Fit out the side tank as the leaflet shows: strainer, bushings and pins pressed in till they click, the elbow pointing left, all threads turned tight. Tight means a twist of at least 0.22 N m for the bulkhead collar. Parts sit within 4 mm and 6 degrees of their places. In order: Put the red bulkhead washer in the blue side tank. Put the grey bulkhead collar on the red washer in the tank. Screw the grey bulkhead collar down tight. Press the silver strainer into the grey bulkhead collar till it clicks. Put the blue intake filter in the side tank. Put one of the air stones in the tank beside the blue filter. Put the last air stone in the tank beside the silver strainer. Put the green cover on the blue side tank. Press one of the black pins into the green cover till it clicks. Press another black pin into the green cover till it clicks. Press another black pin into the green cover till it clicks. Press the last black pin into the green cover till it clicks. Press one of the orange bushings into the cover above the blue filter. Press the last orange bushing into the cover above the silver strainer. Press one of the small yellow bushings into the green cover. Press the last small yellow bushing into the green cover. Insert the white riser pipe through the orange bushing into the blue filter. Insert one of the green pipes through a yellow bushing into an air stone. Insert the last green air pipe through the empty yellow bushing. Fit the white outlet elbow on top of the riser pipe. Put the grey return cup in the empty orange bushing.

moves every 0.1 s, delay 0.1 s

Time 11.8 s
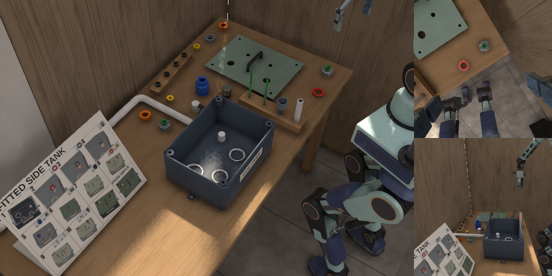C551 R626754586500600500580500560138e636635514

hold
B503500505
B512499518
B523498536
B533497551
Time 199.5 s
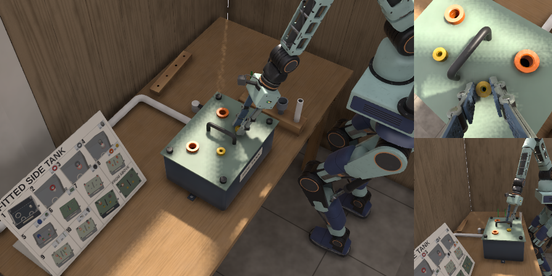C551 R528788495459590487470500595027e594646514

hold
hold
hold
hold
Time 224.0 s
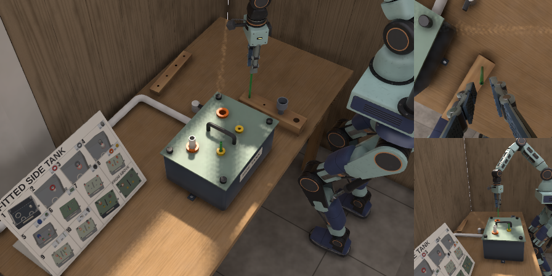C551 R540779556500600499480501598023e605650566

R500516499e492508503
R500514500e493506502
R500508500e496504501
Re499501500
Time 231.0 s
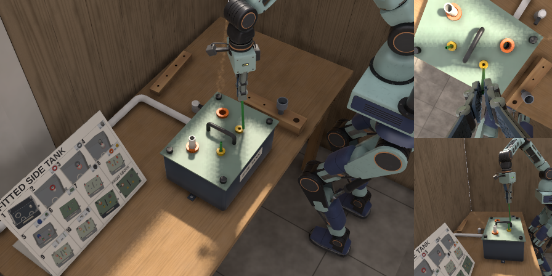C551 R527750495506600498480503598007e591649540

hold
R501497500
R501485500
R501473500
R500469500
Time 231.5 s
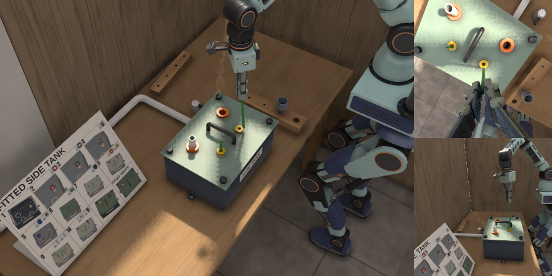C551 R527746495507600498480503598007e594647540

R500473500e506495501
R500479500
R500489501
hold
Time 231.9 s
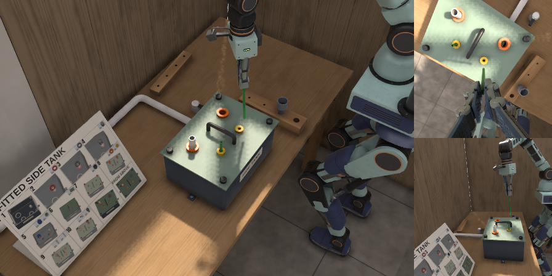C551 R527736495506600498480503598007e596645540

hold
hold
hold
R500510500500500498500
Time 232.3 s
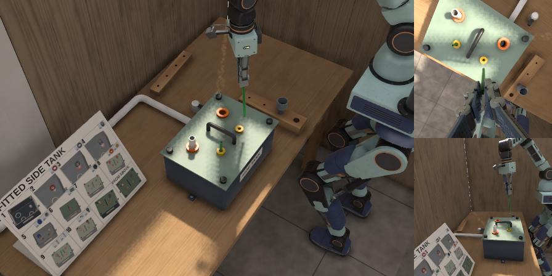C551 R527736495507600498480503598007e596645540

R500520500500500496500
R500527500
R501527500499500499500
R501522499
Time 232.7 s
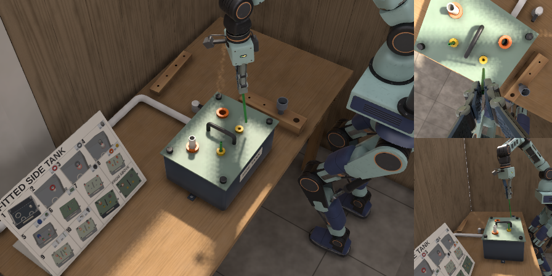C551 R527744495511599498480504598007e592648540

R500516500
R500512500
R500510500
R499506500
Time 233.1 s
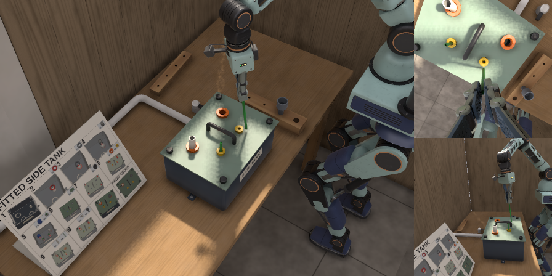C551 R527751495511599498480505598007e589650541

R500502500
hold
hold
R500511500
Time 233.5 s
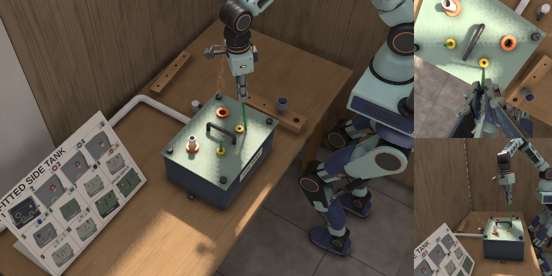C551 R527752495510599497480505598007e589651541

R500523500
R501531500
R502542501
R503547501e484518504
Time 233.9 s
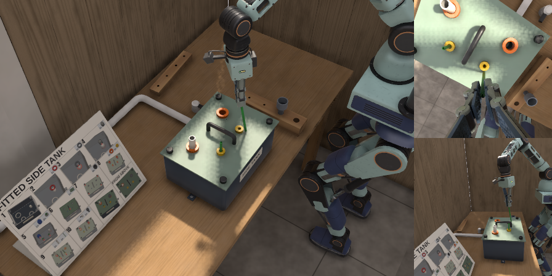C551 R526758494509600497480504598007e587652540

R504550502501500498500e482521503
R504548501
R499501499500500500500
hold
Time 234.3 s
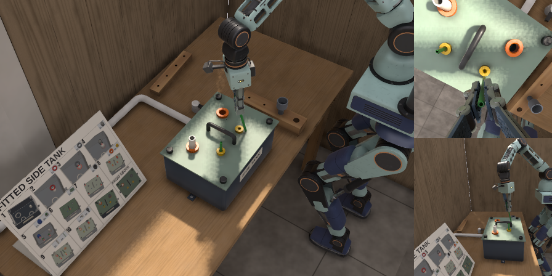C551 R526765494509600497480505598007e583656541

hold
hold
hold
R500491501
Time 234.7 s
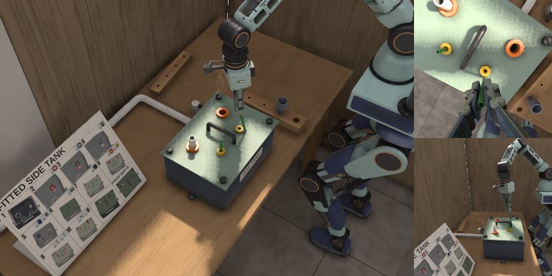C551 R526765494509600497480505598007e583656541

R501482501
R507478504500499500500
R514481509500497501500
R526482516500494502500
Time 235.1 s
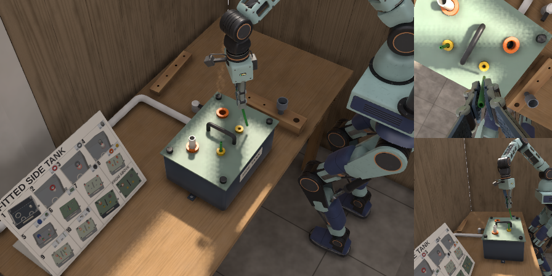C551 R529758496509600497478505597007e589651542

R537484522500492502500
R543490526501492502500
R545497527501491502500e545475508
R545504527500491502500e544479505
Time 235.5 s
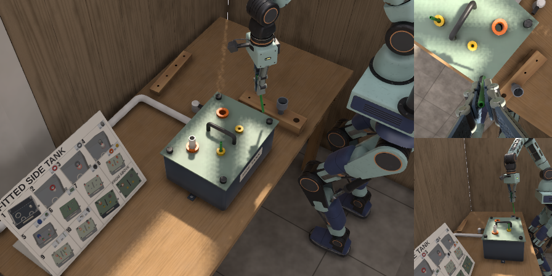C551 R546753506504600499466502594007e609638545

R543511527500491502500
R541519525500492501500
R540525524500492501500
R536531522500493502500
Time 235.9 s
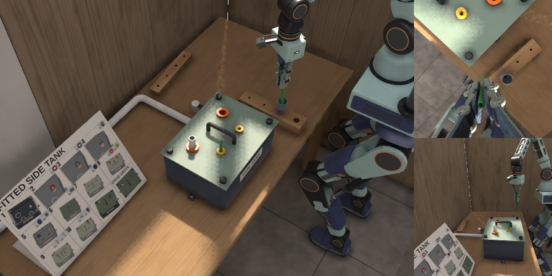C551 R562759516501600499456502590007e621633545

R532536519500494502500
R526539516500495501500
R521538513500495501500
R516531509500497501500
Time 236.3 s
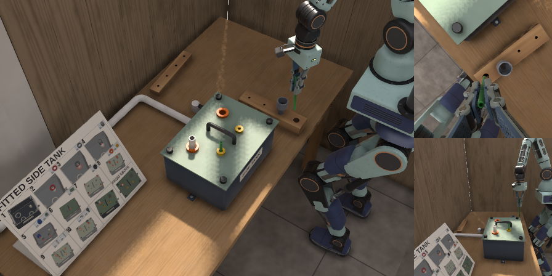C551 R576777525499600498447501585007e621634548

R511521505500498501500
R506510503
R502503501
hold
